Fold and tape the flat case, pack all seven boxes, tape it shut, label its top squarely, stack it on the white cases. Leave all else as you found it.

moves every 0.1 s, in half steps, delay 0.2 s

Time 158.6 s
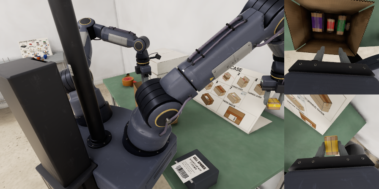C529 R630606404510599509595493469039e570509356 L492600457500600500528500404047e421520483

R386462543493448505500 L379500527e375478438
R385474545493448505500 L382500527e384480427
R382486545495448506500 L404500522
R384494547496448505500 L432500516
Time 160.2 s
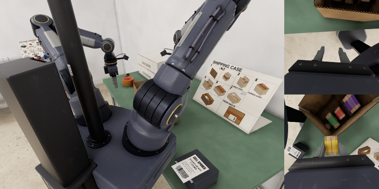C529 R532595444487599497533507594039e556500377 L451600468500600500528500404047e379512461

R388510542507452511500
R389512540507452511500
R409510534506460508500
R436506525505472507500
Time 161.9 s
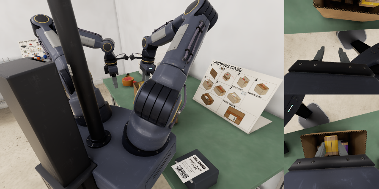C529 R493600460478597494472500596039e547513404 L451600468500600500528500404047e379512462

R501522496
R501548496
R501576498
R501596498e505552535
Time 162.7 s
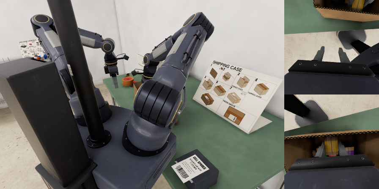C529 R493624459478597493472501596039e548524411 L451600468500600500528500404047e379512462

R501590496
R500572497
R501548498
R500532497501500498514
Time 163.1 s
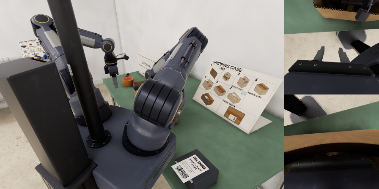C529 R493645459478597493472500596039e546536418 L451600468500600500528500404047e379512462

R501512498501500498508
R501500498500500500500
hold
hold
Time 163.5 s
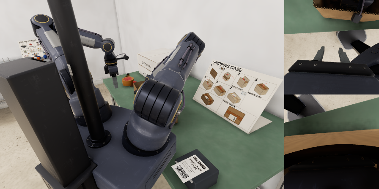C529 R493651459479598494472500596046e545541421 L451600468500600500528500404047e379512462

hold
R500482497
R500462497
R500438497
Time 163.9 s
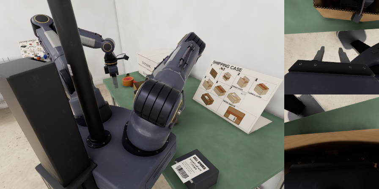C529 R493651459479597493472500596047e545541420 L451600468500600500528500404047e379512462

R500422497
R500416497
R500416497 L501498498498496499523
R500416497e510460472 L510498500497480495500
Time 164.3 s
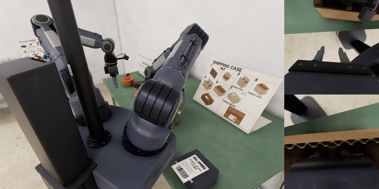C529 R493637459479598494472500596047e546533417 L451600468500600500528500404047e379512462

R500414497500502500540 L519496502493460489500
R503416497497518497540 L531494507487438484500e494504501
R501414498492538494540 L538492511481418479500e494506501
R507418498489560491540 L544492513475410480500e496504502
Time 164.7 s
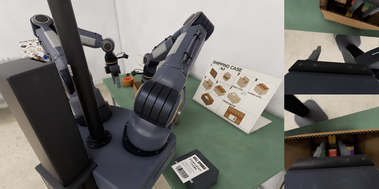C529 R493617459479598494477501597047e547520409 L455600469508600495553492416070e378512461

R515424494488576490540 L545492511471412481500e500504503
R541440488488584490536 L545492511464412484500e501508506
R565458481487586487500 L544492513460412485500e501508508
R579476480489586488500 L544490513458416488500e503510513
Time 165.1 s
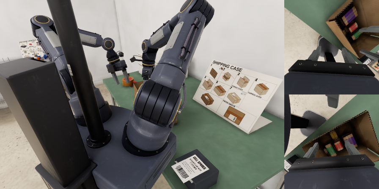C529 R496602459483598496522508597096e543510404 L463598471525596487588472462070e378513462

R581486481492586488500 L544490513455418491500e504512514
R583490478493588489500 L544490513450420492500e504516517
R583488478493588489500 L542490512445422494500e503518518
R583488478495588491500 L542488512441424496500e506520521
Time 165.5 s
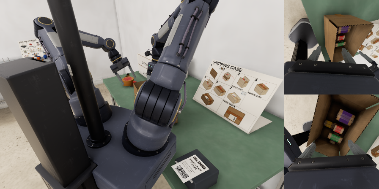C529 R512598455489599497577510563110e543501394 L473597475543587478588464531070e379514464

R583490478496588489500 L542490512440428497500e508522522
R586488478498588490500 L534490510447444498500
R582488479499586492500 L523492506462460499500
R567490482499572492500 L513496503480480499500
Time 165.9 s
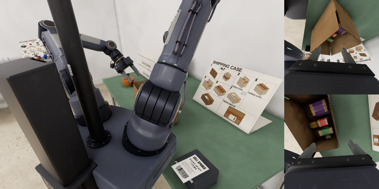C529 R530595450495600499600505503110e542495386 L482595478559575471555488582070e380518468

R548492485501552493500 L506498499493494499500
R525496492501526496500
hold
R501498498500500500500
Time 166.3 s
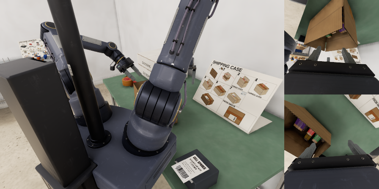C529 R543594447500600500590500456110e540492381 L484594479564570468544501590070e381520470

hold
hold
B499504495
B498513487
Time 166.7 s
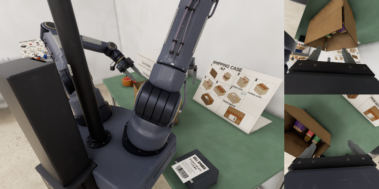C529 R543594447500600500590500456110e540492382 L484594479564570468544500590070e381520470

B497523477
B496531467
B495539458
B495547450
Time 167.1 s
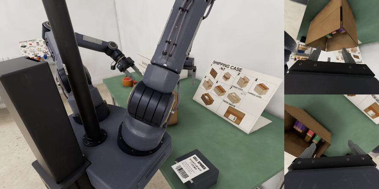C529 R541594446500600500588500452110e536492381 L484594480562571465549500587070e380520475

B494555442
B494560437
B494564432
B494566430
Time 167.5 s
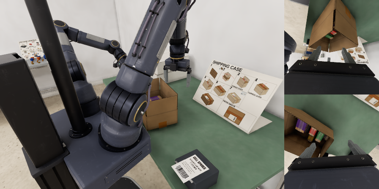C529 R535594443500600500579500438110e521492379 L483594485556571456562500579070e380520495

B494569426
B494569427
B494571425
B493568428
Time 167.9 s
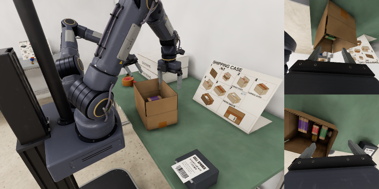C529 R525594440500600500564500423110e498492381 L483594493545570445577500564070e384520523

B494564432
B494560436
B494555441
B494550447
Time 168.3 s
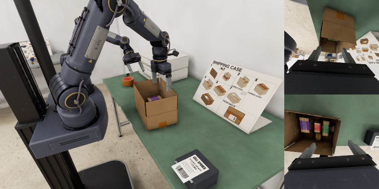C529 R514593440500600500546500411110e476492388 L485594500533570437589500546070e395521551

B495542456
B496534464
B497525474
B498515484
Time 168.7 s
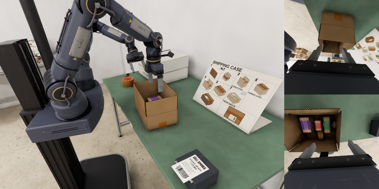C529 R507594441500600500533500406110e460492395 L487594505523570433595500532070e407520570

B499506493
hold
hold
hold
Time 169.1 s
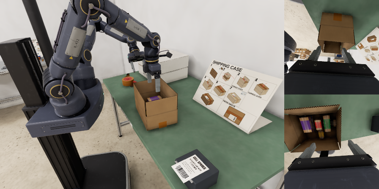C529 R506594441500600500529500404110e455492398 L488594506520570432596500528070e412520576

hold
R495528491 L498528496
R493554484500502500500 L496556492
R496544486 L498570490
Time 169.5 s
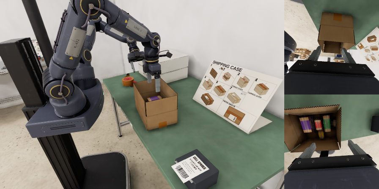C529 R505594441500600500529500404110e455492399 L488595506520570432596500528070e411520576

L496564492
L497540495
hold
L497500500503500500500
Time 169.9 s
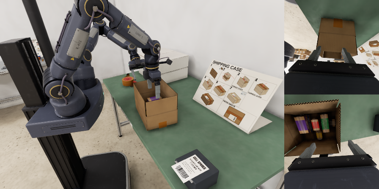C529 R505601439500600500528500404110e458494399 L488609504520570432596500528070e417528578

hold
L498498499
hold
hold
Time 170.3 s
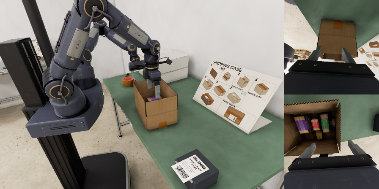C529 R505601439500600500528500404110e458494399 L488609504520571432596500528070e417528578

R495522506500502500500 L505504488500502500500e513514503
R493544512 L509510476
R493550518 L511510471500502500500
R491540521 L509506471
R490524525 L507502469
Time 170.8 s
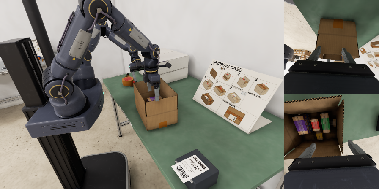C529 R504607441500600499527500404110e460496401 L489611501519571432596500527070e420530578

R490508528 L507502464
R489504532 L509502458
R487508538 L511508452
R487514541 L513518446
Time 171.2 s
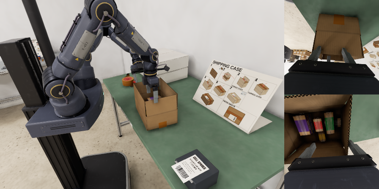C529 R502612448500600499527499404110e464498408 L492612494519571432596500527070e428530575

R485518540 L512526448
R488524537503500500500 L510532454
R488528534 L508538462
R489534529 L503540474e532536493
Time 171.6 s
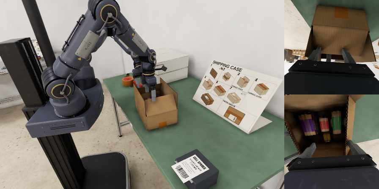C529 R500615455500600499527499404110e465500413 L494616484519571432596500527070e436530571

R490536525 L500540484
R492538519 L498536496
R494540513 L496532502
R495536509 L496524505
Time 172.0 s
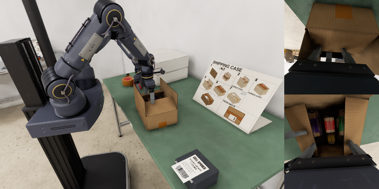C529 R499623461500600499527499404110e467504419 L495624480519571432596500527070e443537569

R496530505 L498516506
R499520502
R498512499 L498500506500500500469
L500478510
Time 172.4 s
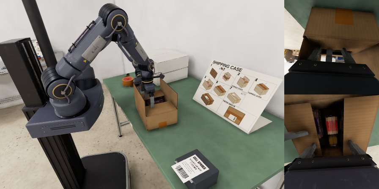C529 R498630463500600499527499404110e470509424 L495628480519571432596500527070e444541569

R498502499 L504452514
L514424524
L526408532496500499500
L553414531468500492500e455560546
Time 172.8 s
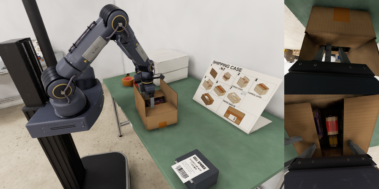C529 R498630463500600500527500404110e470509424 L496622483519570432596500527041e442538570

L581432528439500483500e461666563
L598446532423500478500e478714539
L597456531423500478500e501708498
L567484522446498484500
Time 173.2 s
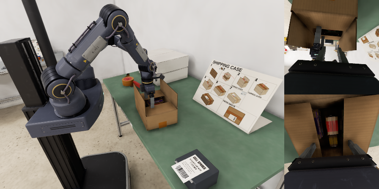C529 R498630463500600500527500404110e470509424 L509605489523547415596500526039e433548578

L534510510474498491500
L511512499
hold
hold
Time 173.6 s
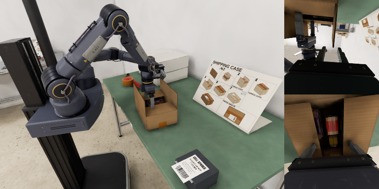C529 R498630463500600500527500404110e470509424 L522603493526514405596500526039e434579577

L498500499
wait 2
L498518499
L500538497
L500548497
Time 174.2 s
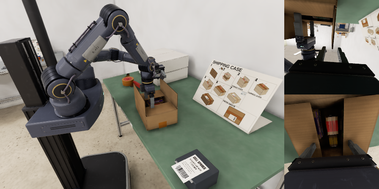C529 R498630463500600500527500404110e470509424 L522604493526514405596500527039e434580576

L498544496
L497526497
hold
L498500499500500500500
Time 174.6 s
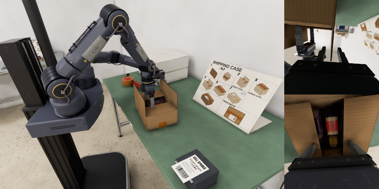C529 R498630463500600500527500404110e470509424 L522613493526514405596500527039e435585574

L498498499500500500461
hold
hold
hold
hold
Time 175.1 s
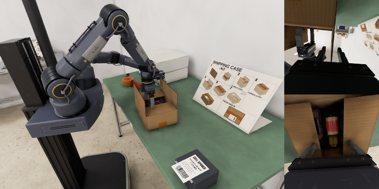C529 R498630463500600500527500404110e470509424 L522614493526514405596500527039e435586574

hold
hold
hold
hold
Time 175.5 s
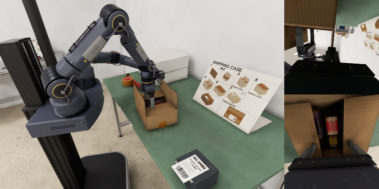C529 R498630463500600500527500404110e470509424 L522614493526514405596500527003e435586574

hold
L491498495504500485500e489516501
L482500493508500468500
L472504490514500449500
L465510489519500433500
L462516487521502424500e445562494
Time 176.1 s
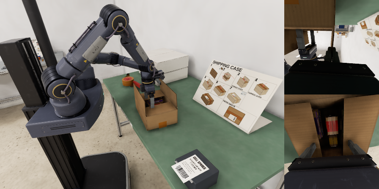C529 R498630463500600500527500404110e470509424 L520614493528514405596489527003e432588575

L462524487523502418500e440576484
L466530488523502418500e444582474
L472532490522500423500e453568472
L478532492519502430500e470542480
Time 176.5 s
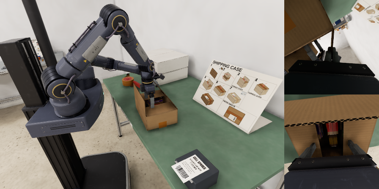C529 R498630463500600500527500404110e470509424 L512618490536511407571432520003e417604573

R497498497 L484530494517502439500e483522489
R493478496 L491522495511502455500e494510495
R485450496 L495514496509502471500e500504497
R474416494502500494500 L497508497506500484500e501502498
